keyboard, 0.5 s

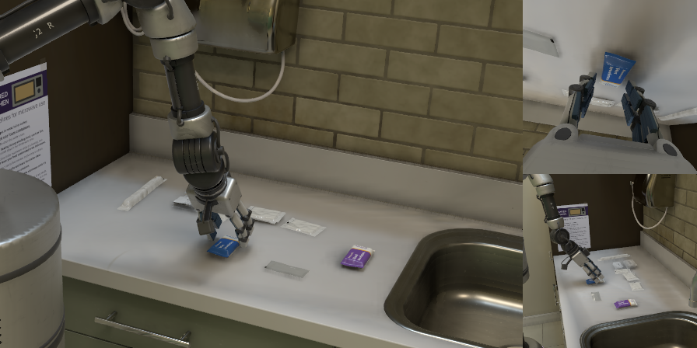R -28 725 1552, 23 81 54, -92 0 38, 57. Camera 768, 2 36 93, 100 -5 0

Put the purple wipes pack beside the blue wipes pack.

> d72 r39 s13 i2 q1 l1 z3
